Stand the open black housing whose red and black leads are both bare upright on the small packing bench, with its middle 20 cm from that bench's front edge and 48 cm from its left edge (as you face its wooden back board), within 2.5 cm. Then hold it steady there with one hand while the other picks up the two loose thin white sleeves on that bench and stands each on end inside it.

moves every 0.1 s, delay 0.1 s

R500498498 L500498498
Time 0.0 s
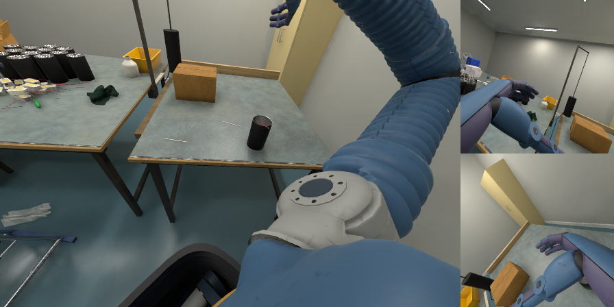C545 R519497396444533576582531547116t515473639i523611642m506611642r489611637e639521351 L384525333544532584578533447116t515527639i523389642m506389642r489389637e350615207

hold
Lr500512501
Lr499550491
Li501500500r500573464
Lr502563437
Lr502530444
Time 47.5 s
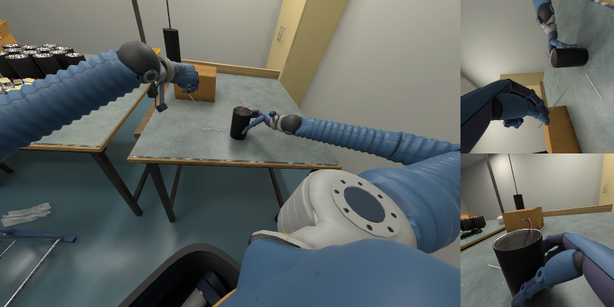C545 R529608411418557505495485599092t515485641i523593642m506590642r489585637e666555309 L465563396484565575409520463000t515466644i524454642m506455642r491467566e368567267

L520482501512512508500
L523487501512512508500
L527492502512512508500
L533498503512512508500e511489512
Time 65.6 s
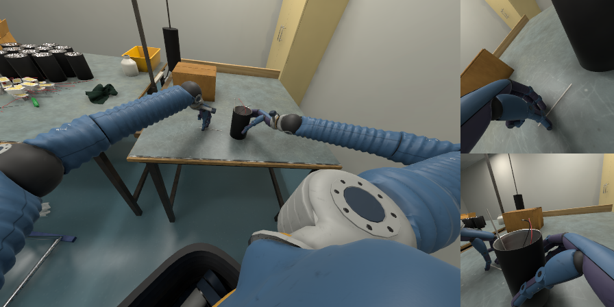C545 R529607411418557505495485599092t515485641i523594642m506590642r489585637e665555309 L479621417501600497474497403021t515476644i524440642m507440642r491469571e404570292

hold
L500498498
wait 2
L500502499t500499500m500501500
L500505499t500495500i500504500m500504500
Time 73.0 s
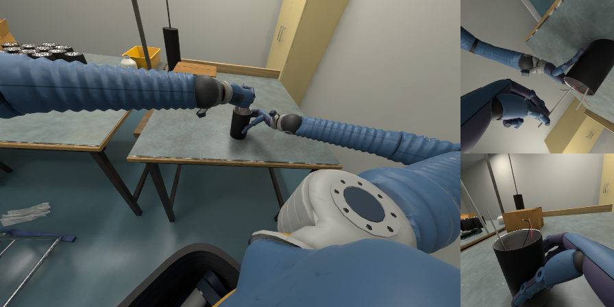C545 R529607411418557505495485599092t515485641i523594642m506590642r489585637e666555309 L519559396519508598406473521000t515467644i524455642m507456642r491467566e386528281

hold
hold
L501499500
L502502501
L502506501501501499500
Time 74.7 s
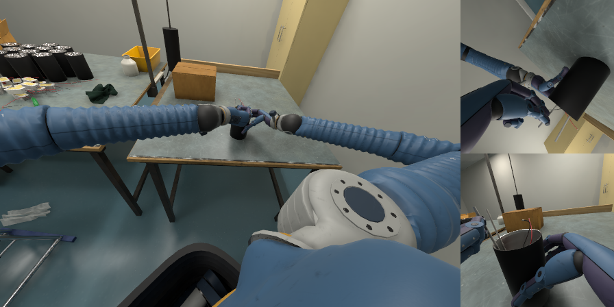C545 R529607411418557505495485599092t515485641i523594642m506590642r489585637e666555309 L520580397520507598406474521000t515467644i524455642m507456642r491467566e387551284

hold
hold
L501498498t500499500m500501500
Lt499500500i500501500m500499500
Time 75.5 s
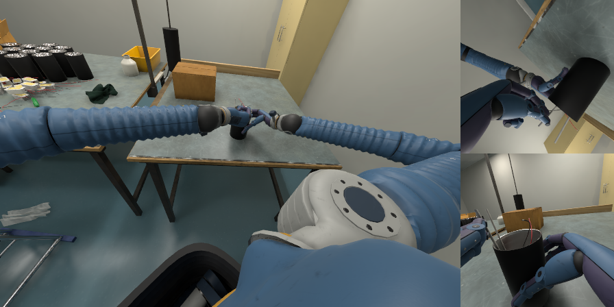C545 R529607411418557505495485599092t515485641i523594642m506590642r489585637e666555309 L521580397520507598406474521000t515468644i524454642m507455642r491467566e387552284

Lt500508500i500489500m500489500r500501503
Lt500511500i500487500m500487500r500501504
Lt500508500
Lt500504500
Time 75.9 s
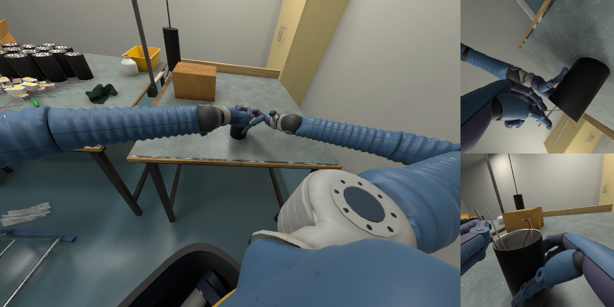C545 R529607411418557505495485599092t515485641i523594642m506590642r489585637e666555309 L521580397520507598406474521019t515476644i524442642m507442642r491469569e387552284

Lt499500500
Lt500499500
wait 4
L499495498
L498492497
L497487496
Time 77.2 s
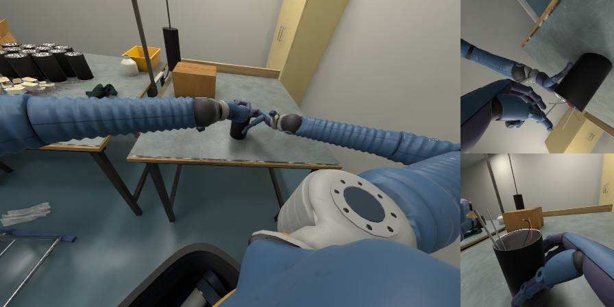C545 R529607411418557505495485599092t515485641i523594642m506590642r489585637e665555309 L518572395520507598406474521023t515477644i524440642m507440642r491469570e384545282

L483480480
L480481478
L479482476
L481484478
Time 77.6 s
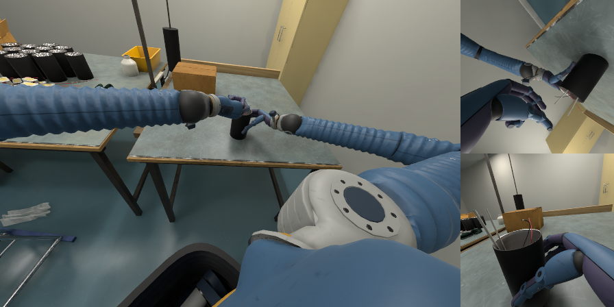C545 R529607411418557505495485599092t515485641i523594642m506590642r489585637e666555309 L510565386520507598406474521023t515477644i524440642m507440642r491469570e377538276

L485486481
L490490486
L493493491
L496496495
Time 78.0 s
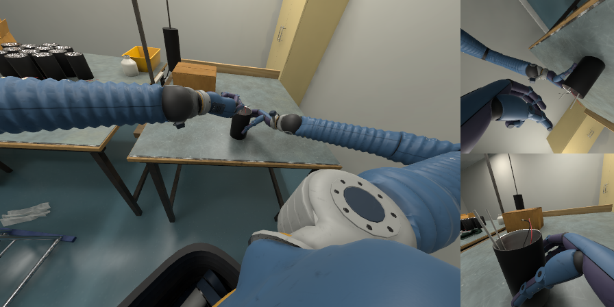C545 R529607411418557505495485599092t515485641i523594642m506590642r489585637e666555309 L504560380520507598406474521023t515477644i524440642m507440642r491469570e370533269

hold
hold
hold
Rt501502503i500498500 L498497497t500504500i500497500m500496500
Rt500499500i500499500m500499500 L496496495t500507500i500493500m500493500
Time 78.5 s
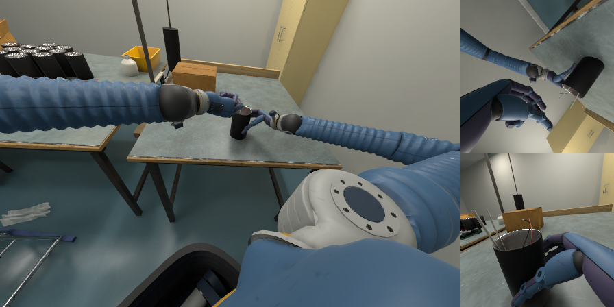C545 R529607411418557505495485599092t515485641i523594642m506590642r489585637e666554309 L503560379520507598406474521023t515477644i524440642m507440642r491469570e369532268

Rt500498500i500501500m500501500r500501500 L492495491t500510500i500490500m500490500
Rm500502500 L488494488t500511499i500489500m500489500
Rt500498498i500502500r500502500 L485493486t500512499i500489500m500489500
Rt500497498i500502500m500502500r500502500 L483492485t500512499i500489500m500489500
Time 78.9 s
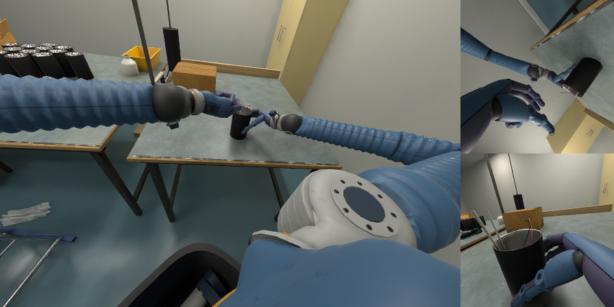C545 R529607411418557505495485599093t515484642i523594642m506591642r489586637e666554309 L500559376520507598406474521042t515487644i524430642m507430642r491469570e366531264

Rt500494498i500505500m500505500r500506500 L483492484t500512498i500489500m499489500
Rt500496500i500508500m500510500r500512500 L482491484t500511498i500489500m499489500
Rt500494499i500510500m500513500r500517500 L483492484t500511498i500489500m500489500
Rt500494498i500510500m500513500r500518500 L482492484i500492500m500492500
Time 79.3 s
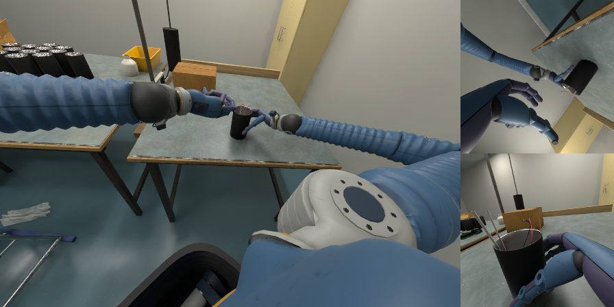C545 R529607411418557505495485599101t515480640i523598642m506595642r489590638e666555309 L494556371520507598406474521067t515499643i524417642m506417642r491469570e360527257

R502497499i500508500m500510500r500513500 L482491484t500505499
R504495499 L482491484
R507493498 L483491484t500501500
R510491498 L483492484
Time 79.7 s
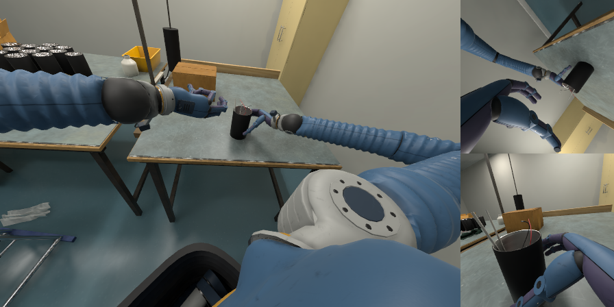C545 R530607412418557505495485599116t515474638i523611642m507611642r489611638e666553309 L485553364520507598406474521086t515509641i524408642m506408642r491469570e354523247

R514487498 L484492485
R518483498 L486494487
R521480498 L491495491
R522477498 L494496494
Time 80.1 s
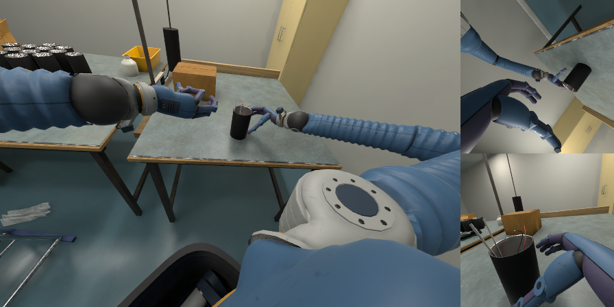C545 R536602411418557505495485599116t515473638i523611642m507611642r489611638e667544305 L478550358520507598406474521087t515510641i524408642m506408642r491469570e350519239

R524474498
R525473497 L499498498
R525472497
R524472497
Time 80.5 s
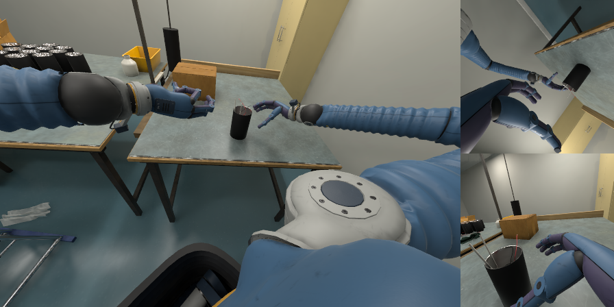C545 R546592411418557505495485599116t515473638i523611642m507611642r489611638e666522299 L476550357520507598406474521087t515510641i524408642m506408642r491469570e349518237

R522475497
R519478498
R514484499
R509489498
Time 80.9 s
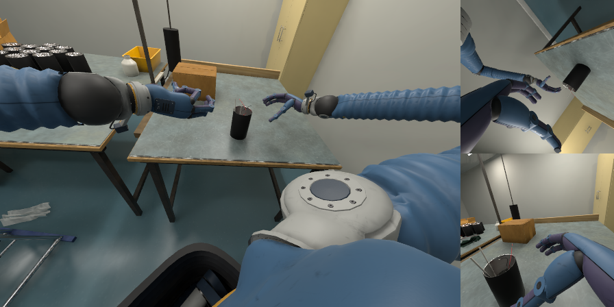C545 R555582410418557505495485599116t515473638i523611642m507611642r489611638e661503293 L476550357520507598406474521087t515510641i524408642m506408642r491469570e349518237

R505494498
hold
hold
hold
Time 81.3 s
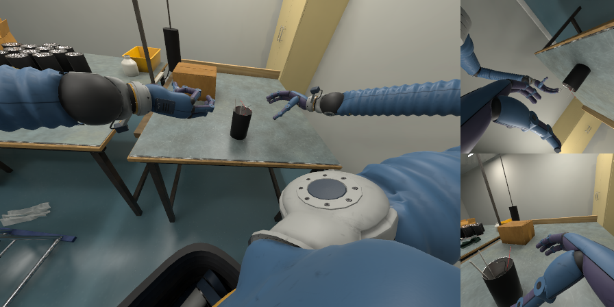C545 R558580410418557505495485599116t515473638i523611642m507611642r489611638e659499291 L477550357520507598406474521087t515510641i524408642m506408642r491469570e349518237

hold
hold
hold
hold
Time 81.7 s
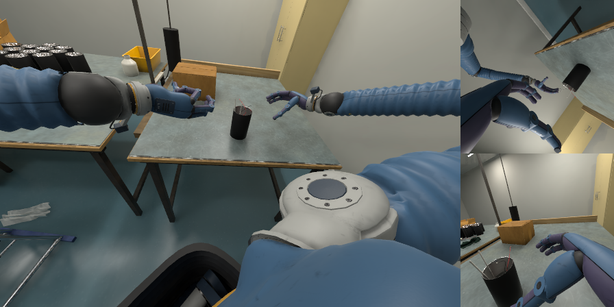C545 R558580410418557505495485599116t515473638i523611642m507611642r489611638e659499291 L476550357520507598406474521087t515510641i524408642m506408642r491469570e349518237

hold
hold
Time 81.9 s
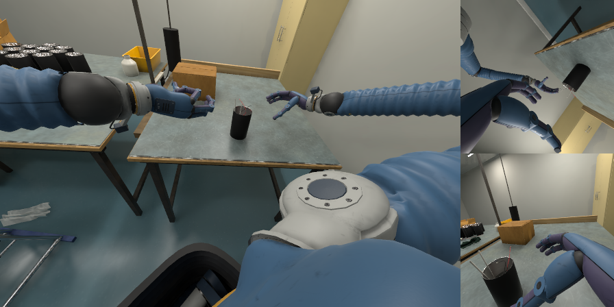C545 R558580410418557505495485599116t515473638i523611642m507611642r489611638e659499291 L476550357520507598406474521087t515510641i524408642m506408642r491469570e349518237

hold
hold
hold
hold
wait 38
done
